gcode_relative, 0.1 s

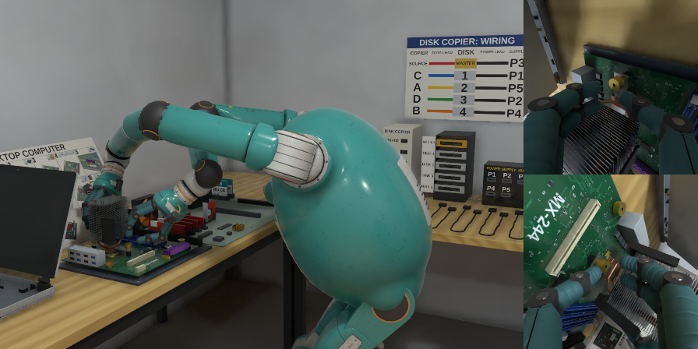R 473 204 75, 75 17 -64, 53 41 74, 20, tips 0 -19 145, 12 18 147, -12 18 147. L 601 150 76, 2 65 -76, -32 -72 -62, 20, tips 0 19 146, 12 -18 147, -12 -18 146. Base. Camera -87 1540 500, 17 -97 -19, -98 -18 -1

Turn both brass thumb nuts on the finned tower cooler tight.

T1 G91 G1 X1.5 Y-0.4 Z-1.2 A1.8 B5.4 C-4.6 S20.0
T2 G91 G1 X1.4 Y2.4 Z-0.9 A-6.5 B0.5 C2.4 S20.5
